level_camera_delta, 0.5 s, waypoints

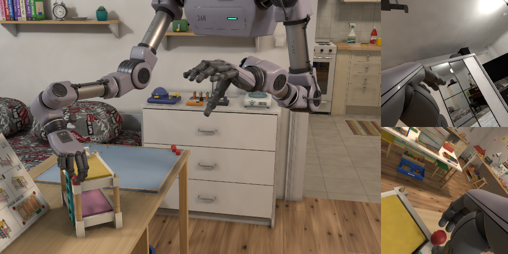R -337 483 1133, 0 100 -4, 75 -2 -66, 32, tips 15 23 124, 23 70 125, 5 70 125, -11 40 66, -27 38 59. L 21 202 949, -71 54 -45, 35 83 45, 96, tips 15 12 123, 26 -105 124, 5 -106 125, -16 -106 122, -40 -102 103. Base. Camera 679, 0 28 96, 100 0 0

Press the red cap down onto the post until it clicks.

R519484483500500500500t500499500i500500500m500499500r500500500l500500500 L500500500 B500500500
